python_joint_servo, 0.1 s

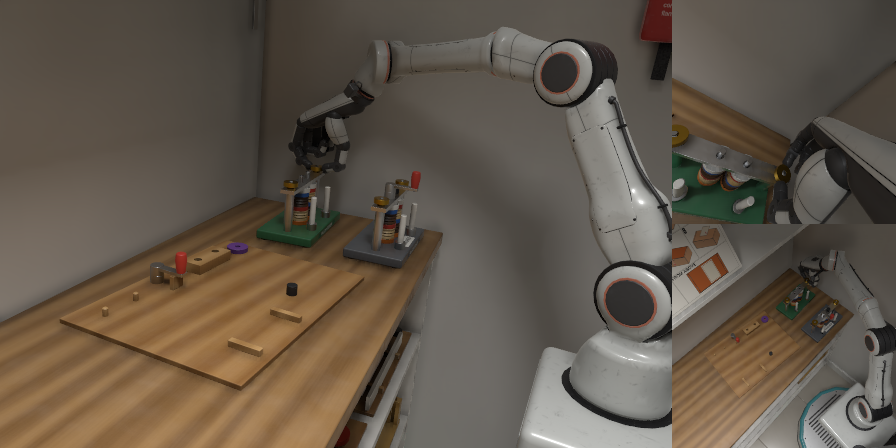R joints 23 25 73 0 55 -39, 745 -226 974, 0 -1 -100, 100 -8 0, 13, tips 25 41 155, 25 88 158, 9 61 105, -14 57 94, -30 55 85. Torso joints 363. Base. Camera 168 930 1276, 39 -87 -31, -90 -43 9
arm.servo_j([0.401, 0.436, 1.280, -0.004, 0.952, -0.687])
arm.gripper.move(0.013)
arm.move_thumb(0.025, 0.041, 0.155)
arm.move_index(0.025, 0.088, 0.158)
arm.move_middle(0.009, 0.061, 0.105)
arm.move_ring(-0.014, 0.057, 0.094)
arm.move_little(-0.030, 0.055, 0.085)
torso.move(0.363)
base.move(0.000, 0.000, 0.000)

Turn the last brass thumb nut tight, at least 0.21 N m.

arm.servo_j([0.398, 0.430, 1.288, -0.020, 0.942, -0.637])
arm.gripper.move(0.000)
arm.move_thumb(0.025, 0.046, 0.153)
arm.move_index(0.026, 0.084, 0.154)
arm.move_middle(0.009, 0.061, 0.101)
arm.move_ring(-0.014, 0.057, 0.090)
arm.move_little(-0.030, 0.056, 0.081)
